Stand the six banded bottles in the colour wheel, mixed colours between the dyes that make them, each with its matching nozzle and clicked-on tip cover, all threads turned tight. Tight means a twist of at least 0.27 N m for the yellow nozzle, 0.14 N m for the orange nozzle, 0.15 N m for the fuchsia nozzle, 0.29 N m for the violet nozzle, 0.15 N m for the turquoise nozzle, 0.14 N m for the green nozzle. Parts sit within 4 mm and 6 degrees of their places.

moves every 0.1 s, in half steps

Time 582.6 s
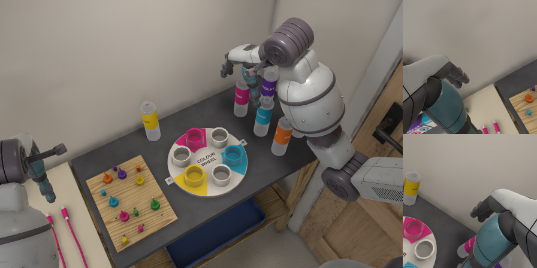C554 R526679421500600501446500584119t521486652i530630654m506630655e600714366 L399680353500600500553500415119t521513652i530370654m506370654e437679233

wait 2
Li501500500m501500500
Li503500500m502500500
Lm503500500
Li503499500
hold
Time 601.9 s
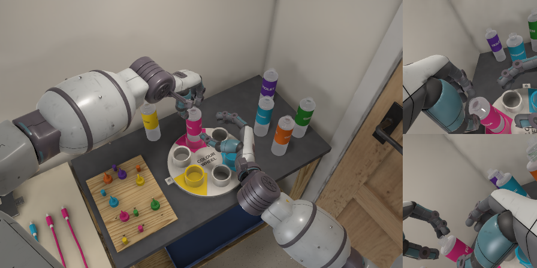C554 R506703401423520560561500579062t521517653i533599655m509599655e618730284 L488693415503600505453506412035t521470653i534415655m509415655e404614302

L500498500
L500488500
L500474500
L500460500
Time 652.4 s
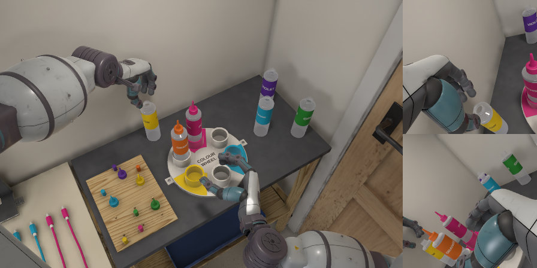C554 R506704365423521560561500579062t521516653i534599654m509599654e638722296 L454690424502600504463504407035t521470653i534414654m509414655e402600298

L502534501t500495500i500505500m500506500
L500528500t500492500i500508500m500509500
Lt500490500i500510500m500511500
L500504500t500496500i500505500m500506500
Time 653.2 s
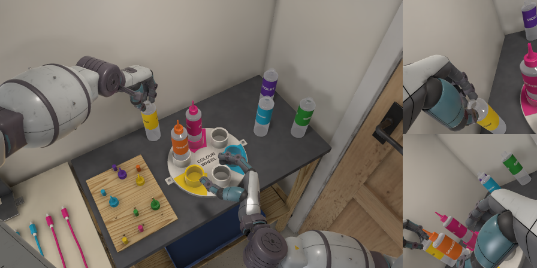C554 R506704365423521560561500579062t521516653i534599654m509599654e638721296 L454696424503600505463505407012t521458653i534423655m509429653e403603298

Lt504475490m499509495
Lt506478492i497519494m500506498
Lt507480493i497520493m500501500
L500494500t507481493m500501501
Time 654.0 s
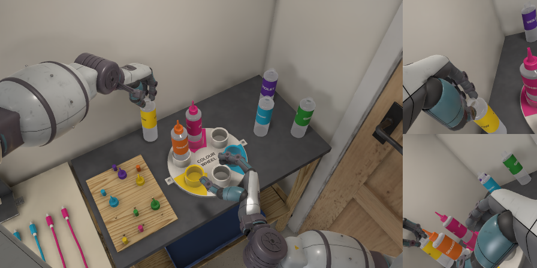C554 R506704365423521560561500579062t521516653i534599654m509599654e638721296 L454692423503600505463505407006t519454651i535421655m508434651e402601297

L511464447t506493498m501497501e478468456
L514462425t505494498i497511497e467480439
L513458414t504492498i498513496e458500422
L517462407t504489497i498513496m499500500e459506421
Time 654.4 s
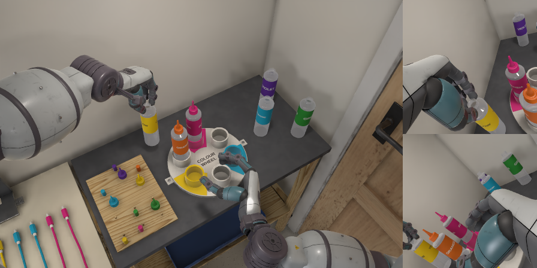C554 R506704365423521560561500579062t521516653i534599654m509599654e638721296 L456685410502600505463506407009t521457652i534423655m509432652e396598285

L520462406t504487496m500501499e466498424
L529464411m500502499e472490430
L537466416t504486496i497513496m500503499e478494440
L551472423i497514496e486494458
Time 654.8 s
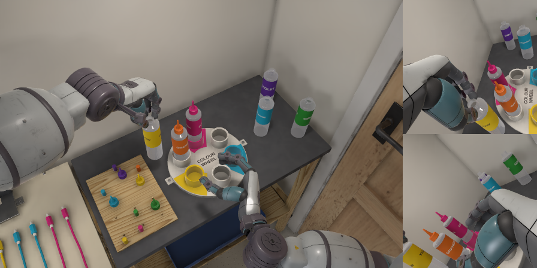C554 R506704365423521560561500579062t522516653i534599654m509599654e638722296 L461677392502600506464506407008t521457652i534423655m509433651e390597271

L563482432e493496476
L572490448e501492498
L578502461t505487496i498512496m500500501e509492521
L582512475t505489497i499511496m500499501e514494537
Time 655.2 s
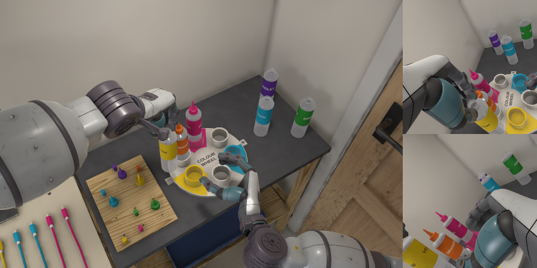C554 R506704365423521560561500579062t521516653i534599654m509599654e638721296 L475675380502600505464506407008t521457652i534423655m508434651e389596269

L582516488t505490498e521496553
L570516497t504491498i498510497m500499500e521498553
L549514502t504492498e518500542
L527510501t504492498m500499500e510502524
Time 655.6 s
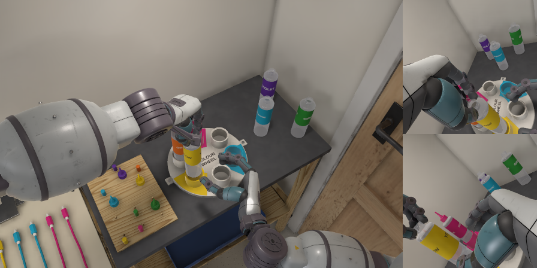C554 R506704365423521560562500579062t521516653i534599654m509599654e638722296 L489679379502600504464505407009t522458653i534423655m508433652e393596279

Lt503493498i499509497
Lm500499500
Lt503493498
Lt503492498
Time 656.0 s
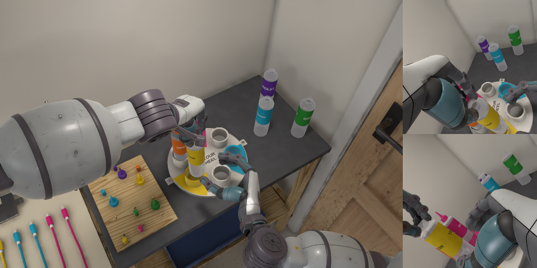C554 R506704365423521560561500579062t522516653i534599654m509599654e638722296 L490678379503600505463505407010t522459653i534424655m508432652e393596280

Lt503489497i498510497m500501500
L493508501t503488497
L486518501i498511497
L485530503m500501500
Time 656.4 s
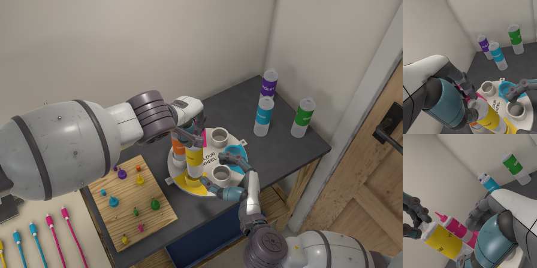C554 R506704365423521560561500579062t522516653i534599654m509599654e638722296 L489680379503600505463505407009t522458653i534424655m508433652e393597279

L491538504t504490497i498510497
L498546504t504492498m500499500
L500550504t504493498i498509497e504518514
L499544502t503494499i498508498m500498501e503514511
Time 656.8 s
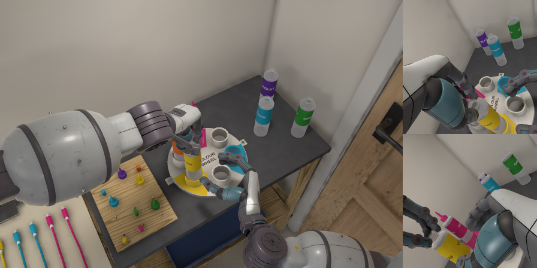C554 R506704365423521560562500579062t521516653i534599654m509599654e638722296 L488689380503600504463505407010t522458653i534424655m508433652e393601281

L499532502t502495499i499506499
L501520498t500498500i500502500m500501500
L500506500t500499500i500499500m500501499
Lt500500499m500500499
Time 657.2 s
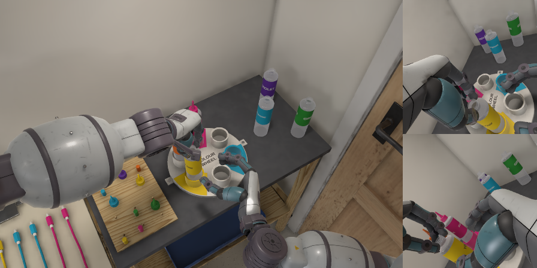C554 R506704365423521560561500579062t522516653i534599654m509599654e638722296 L488693380503600505463506407012t522460654i534423656m508432652e393602282

Li500499500m500499500
Lt500501499i500499499m500498500
Lt500503500i500497499m500496500
Lt500507500i500493499m500490501
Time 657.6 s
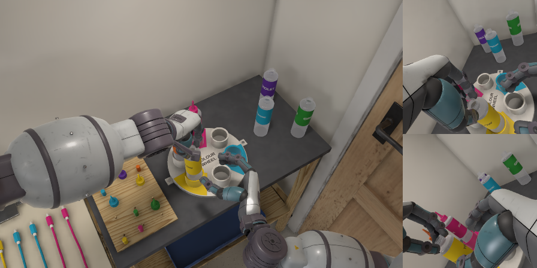C554 R506704365423521560561500579062t522516653i534599654m509599654e638722296 L488694380503600505463505407015t522461653i534421655m508430652e393603282

Lt500510501i500491500m500486502
Lt500507500i500495500m500488502
Lt500504500m501492501
Lt500501500
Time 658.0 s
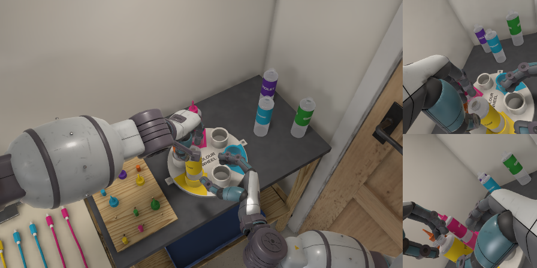C554 R506704365423521560561500579062t522516653i534599654m509599654e638722296 L488694380503600505463505407034t522469653i534413655m509416654e393603282

hold
hold
L500498500
L500490500
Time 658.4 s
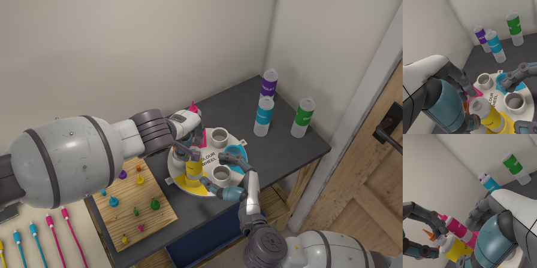C554 R506704365423521560561500579062t522516653i534599654m509599654e638722296 L488693380503600505463505407036t521470653i534414655m509414654e393602282

L500478500
L500462500
L498454499
L492460498499508502500e497472485
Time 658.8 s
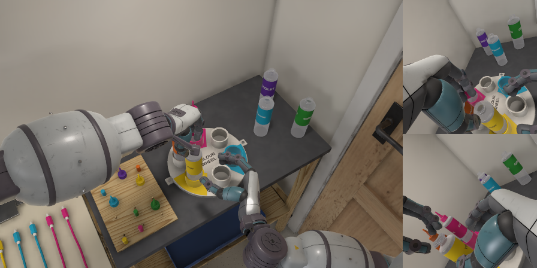C554 R506704365423521560561500579062t522516653i534599654m509599654e638722296 L488687380503600505463506407036t521470653i534414655m509414654e393600280

L481476497499516502500e496478482
L457490495497524501500e487494465
L434508491496528500500e477522451
L410518494497530501500
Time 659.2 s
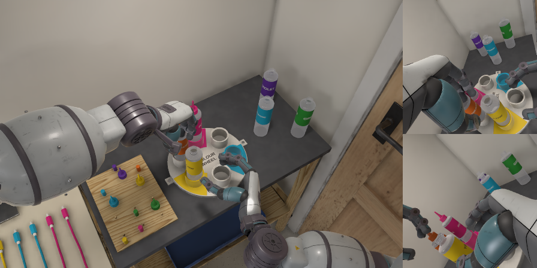C554 R506704365423521560561500579062t522516653i534599654m509599654e638722296 L480684379502600503450504414036t521470653i534414655m509414654e390599273

L398540494497528501500
L398558499497526501500
L405570503497526501500
L416584504498526504500e495538493
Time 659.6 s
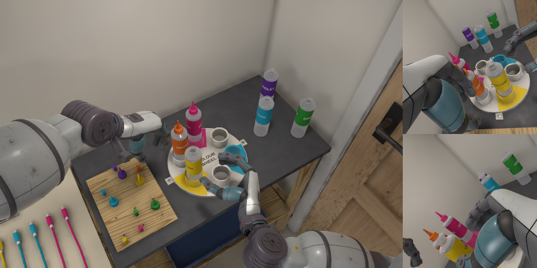C554 R506704365423521560561500579062t522516653i534599654m509599654e638722296 L460695378502600501434502425036t521470653i534414655m509414654e387607265

L425588504498524504500e500536504
L436584504499518502500e501534510
L448574503499512502500e501532510
L464552503501508503500e502524508
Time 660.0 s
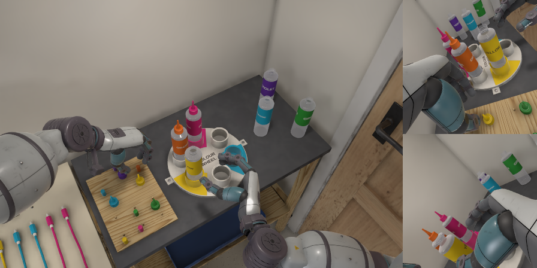C554 R506705365423521560561500579062t522516653i534599654m509599654e638722296 L447712379501600499425500434036t521470653i534414655m509414654e387614267

L479526505e502510505
L493514501
hold
hold
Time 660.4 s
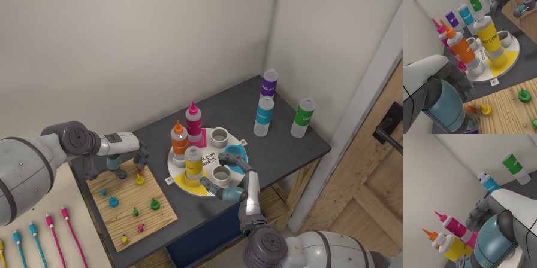C554 R506704365423521560561500579062t522516653i534599654m509599654e638722296 L444716379500600500424500435036t521470653i534414655m509414654e387616267

hold
hold
L505512498
L513524498
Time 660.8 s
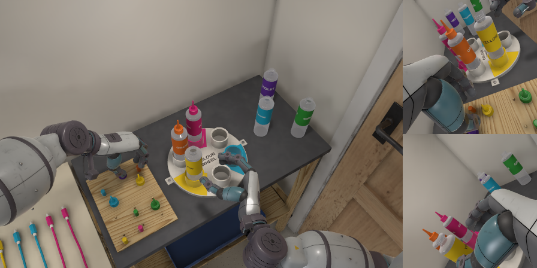C554 R506704365423521560561500579062t522516653i534599654m509599654e638722296 L444716379500600500424500435036t521470653i534414655m509414654e387616268

L517542494
L517552494
L512556495
L505554498t500498500i500502500m500501500e508518518
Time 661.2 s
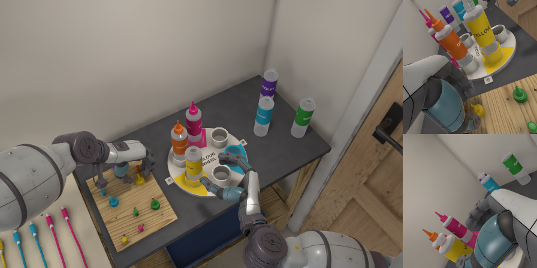C554 R506704365423521560562500579062t522516653i534599654m509599654e638722296 L448726378500600499424500435036t521470653i534414655m509414654e388620270

L500544500t500495500i500505500m500504500e507514516
L499534502t500495500e505512512
L499522497t500495500i500505500m500504500e502510505
Lt500496500i500505500m500504500
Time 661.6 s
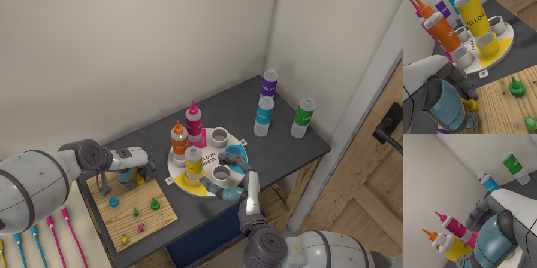C554 R506704365423521560561500579062t522516653i534599654m509599654e638722296 L448733378500600499424500435026t522465653i534419655m509418654e389622273

L500500500i500505500m500504500
Lt500501500i499501500m499500500
Lt501488497i499505498m499504498
Lt502477492i498510496m499509496
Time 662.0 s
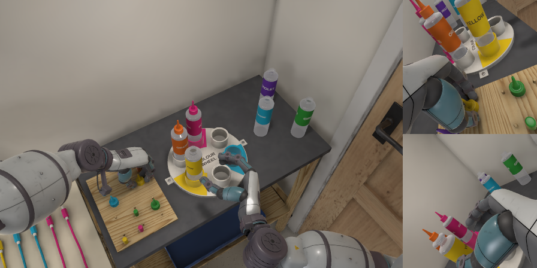C554 R506704365423521560561500579062t522516653i534599654m509599654e638721296 L448733378500600500424500435021t522463653i534422655m509421654e389622273

Lt503475491i498512496m500511496
R495500504 L500494500t502480494m500508497
R487502511 L500482500t502481494m500509497
R473506520 L502466501500490500500t502483495
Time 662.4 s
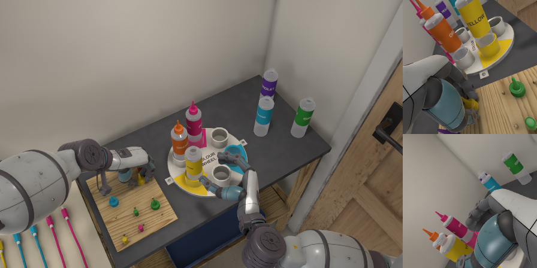C554 R505704366423521560562500579062t522516653i534599654m509599654e637722296 L448732378500600500424500435017t522459652i534422654m509423653e389622272

R462508527 L504452500498472499500t502483495i498511497m500508497
R459510530e463500521 L507450499498460499500t502484495m500507497e494444485
R466506525 L512452500500458500500t502482494m500507497e496452486
R475506521 L515456497500460500500t502480494i498512497m499508497e494476478
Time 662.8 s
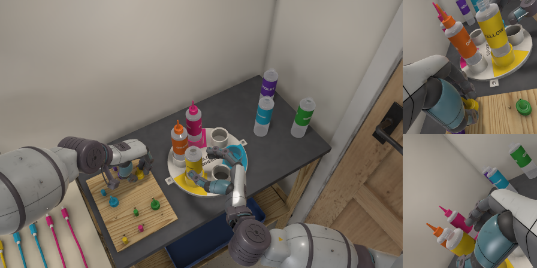C554 R497706371423520560561500579062t522516653i534599654m509599654e630722300 L449722378500600499441500420017t522460652i534422654m509423653e388613269

R480506516t500504500i500498500m500498500 L520456497500460500500t502479493i498512496m499509496e492504473
R481506514t500508500i500494500m500494500 L524446497500456500500t502480494e491520470
R482504513t500511500i500491501m500491501 L529436498499454502500t502482494i498511496m500508497e492526473
R488504509t500511500i500489500m500490500 L536428497499448502500e495522484
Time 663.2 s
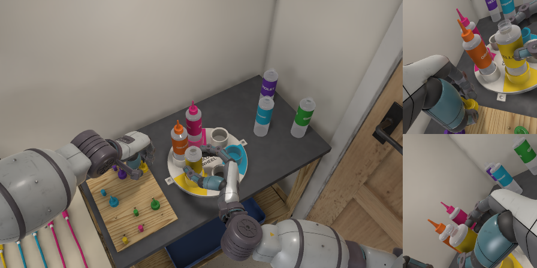C554 R493707375423521560561500579050t522523653i534593654m509594654e626722301 L454712377500600499467499406017t521460652i534422654m508423653e386615263

R494500506t500510500i500490500m500489500 L544420499500442500500
Rt500509498i499497499m500496498 L548420499500436500500
Rt502525493i498491497m500491496 L547432498499434502500
Rt504540486i498484495m499484493 L542446498499434502500e520486563
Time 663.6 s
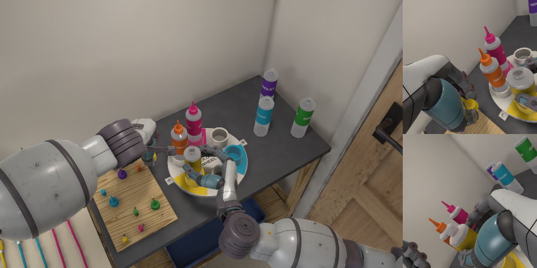C554 R493707375423521560562500579041t521528653i533589654m509590654e625722302 L463696377501600500510500400017t521460652i533422654m508423653e387615267

Ri498482496m499482494 L536458497499434502500e526486573
R500500500t504538487i498478495m499479493 L533468498499434502500e531486581
L536474497497434501500e542490594
L541476500496434503500e549490602
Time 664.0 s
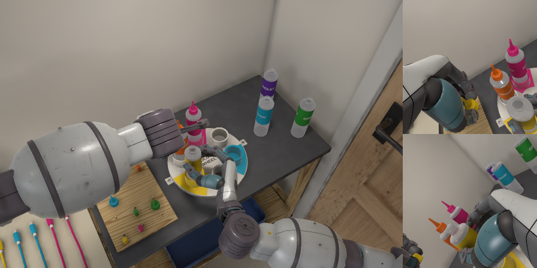C554 R493707375423521560562500579038t522530653i533589654m509589654e625722302 L469688376502600501553500415017t521460652i533422654m508423653e392613281

L547480501496436503500e558482607
L554482502496436503500e570478614
Rt503536488i498481495m499482494 L560492499496434503500e577484613
L564502496496436503500e585476611
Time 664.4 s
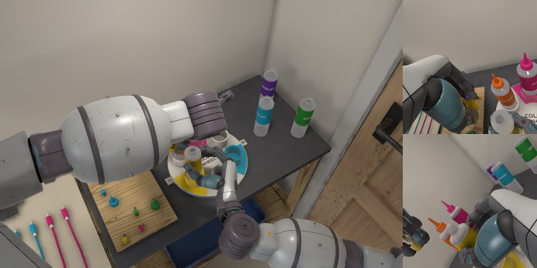C554 R493707375423521560562500579038t522530653i533588654m509589654e625722302 L480685376501600502585500448017t521460652i533422654m508423653e405611302

Rt502535488 L565504497496438503500e590458602
R500502500500498500500i499482495 L557510495495448502500e582458584
R500500500t502534489m500483494 L541508495495464502500e560472558
Rt503534489 L523508496497480501500e535484533
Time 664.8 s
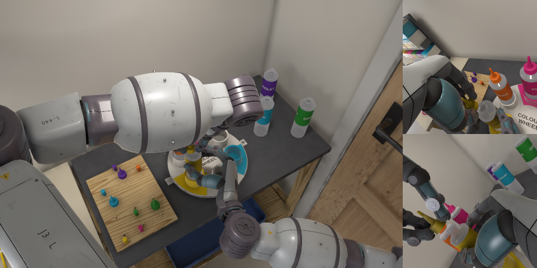C554 R493707375422520560561500579038t521530653i534588654m508589654e625722302 L491685376500600502598500481017t521460652i533422654m508423653e419604318

L508506498497492501500e516494516
Lt501488497i499508498m500505498
Lt501489497
hold
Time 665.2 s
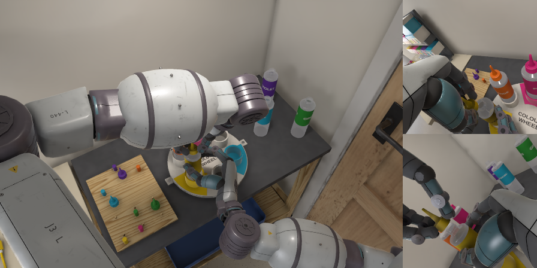C554 R492707375422521560561500579038t522530653i534588654m509589654e625722302 L492686375500600501599500485017t521460653i534422654m508423653e421603320

Li499507498
hold
L498500504
L497502514e505486503
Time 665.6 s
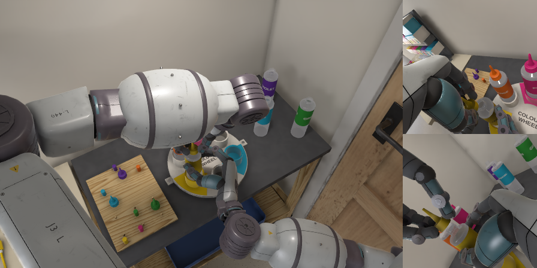C554 R493707375422521560561500579038t522530653i534588654m509589654e625722302 L492686376500600500599500484017t521460653i534422654m508423653e422603320

L496506520t501489497m500504499e509480505
L497508519e511478506
L497514510e507486504
L498516504t501490497e505496503
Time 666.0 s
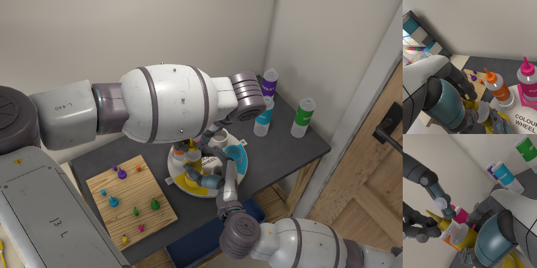C554 R493707375422521560561500579038t522530653i534588654m509589654e625722302 L491688379500600500599500484018t521460653i534422654m508423654e424599321

L500520500e503508504
L500520500i499506498m500504498e501510503
L500516500
hold
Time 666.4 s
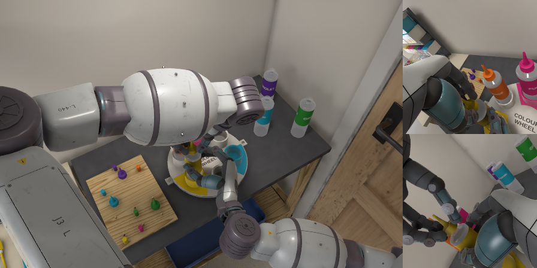C554 R493707375422520560561500579038t522530653i534588654m509589654e625722302 L491691379500600500599500484018t521461653i534422654m508423653e424600322

Lt501488497i499507498m500505498
Lt501484496i498509498m500506498
Lt502481494i498510497m500508497
L500502500501502498500t502479493i498511496m500509496
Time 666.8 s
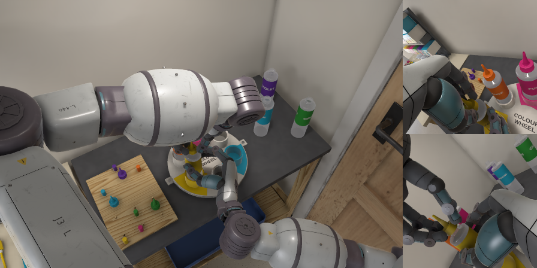C554 R493707375422521560561500579038t521530653i534588654m509589654e625722302 L491691379500600501599500484017t521460653i534423654m509423653e424601322

L500502500501520498500t502481494m500508497
L500502500500542500500t502482494i498510497
L498502499500566500500e463482464
L498502499501582498500
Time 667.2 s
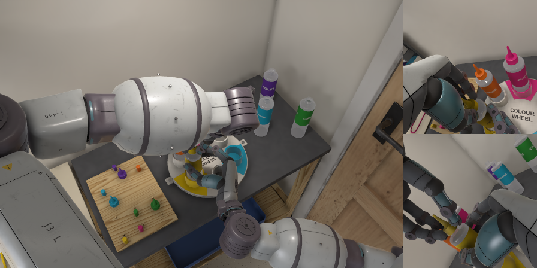C554 R493707375422520560561500579038t522530653i534589654m509589654e625722302 L491691379500600500588500453017t521460652i534423654m509423653e420599318

L497502496501592498500e439484432
L496502498501594498500
L498502499502596496500e432492412
L498502499502596496500
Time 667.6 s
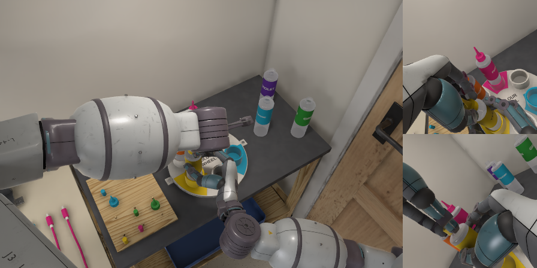C554 R493707375422521560561500579038t522530653i534589654m509589654e625722302 L491691379500600500542500409017t521460652i534423654m509423653e408596304

L498502499502596496500e442496414
L499506497499594497500
L500500500500588496500
L500502500500582496500e480482457
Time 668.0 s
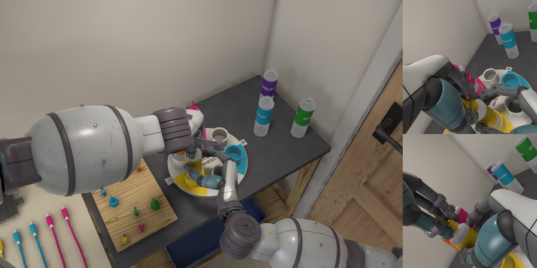C554 R493707375422521560561500579038t522530653i534589654m509589654e626722302 L490692379499600499480499402017t521460652i534423654m509423653e399595290

L499502502500572496500
L502502501500558496500e508456498
L502502501499548497500
L502502501501544498500
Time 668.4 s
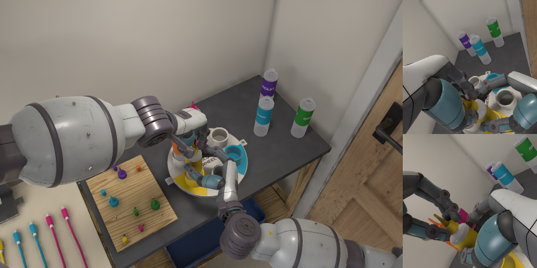C554 R493707375422520560561500579038t522530653i534589654m509589654e626722302 L490692379500600500443500418017t521460652i534423654m509423653e399588287

L499502502500544500500e501504503
L499502502500544500500e489542499
L499502502498544499500e483570498
L497502501498546499500e483578498
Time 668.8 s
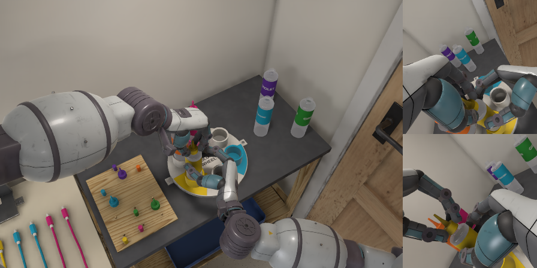C554 R493707375423520560561500579038t522530653i534589654m509589654e625722302 L490692379500600500421500439017t521461653i534423654m509424653e397593287

L498502499498550499500
L501504498498560499500
L502500501501568498500
L501502503500578500500e522540547
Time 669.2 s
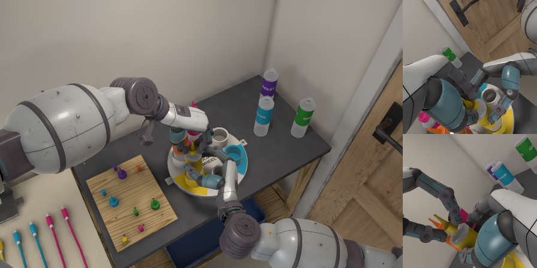C554 R493707375423521560561500579038t522530653i534588654m509589654e625722302 L490692379500600501403500477017t522460652i534423654m509424653e397606290

L499502502498586499500t502483494m500506497
L502502501497592501500e546524573
L502502501497594501500
L502500501499596502500t502479493i498511496m500507497e560508581
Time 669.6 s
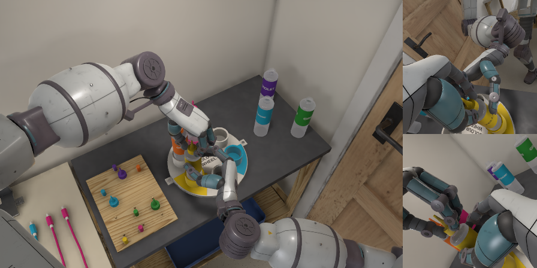C554 R493707375423520560561500579038t522530653i534588654m509589654e625722302 L490692380501600501408500540017t522461652i534423654m509424653e405611302

L503504499499596502500t502477493i498512496m500508497
L500502500501594503500e564498574
L500502500500594504500
L500502500498582504500t501481494i498510497m499507497e561478559
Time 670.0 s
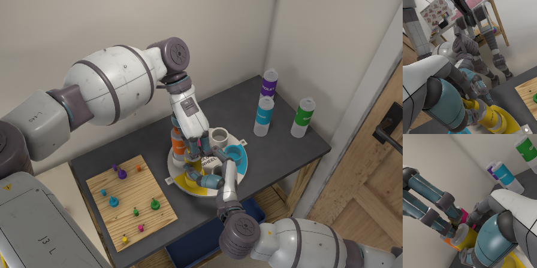C554 R493707375423521560561500579038t521530653i534588654m509589654e625722302 L490692380501600501451500587016t522460652i534423654m509424653e416612316

L501502498498566504500t501484495i498509497m500506497
L500502500500542504500t500493498i499504499m500503499
Lt500501500i501500500m501500500
Li501500500m500499500
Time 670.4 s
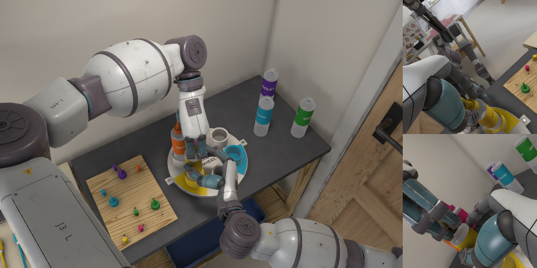C554 R493707375422520560561500579038t521530653i534588654m509589654e625722302 L491692380500600501474500596019t523462653i534422654m509424653e423610322

L496502498i500499500m500499500
Lt499500500m500498500
Rt504535488 Lt500501500i499498500m500497500
Lt499506500i499494500m500493501
Lt499507500i499493500m500492501
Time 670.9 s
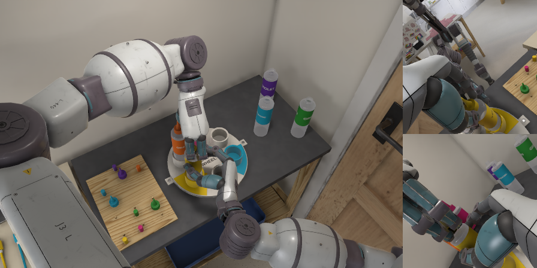C554 R493707375422521560561500579038t522530653i534588654m509589654e625722302 L491692379500600500474499596025t522464653i534419654m509420653e423610322

Li500496500m500495501
hold
hold
hold
L500500500500480500500e492496493
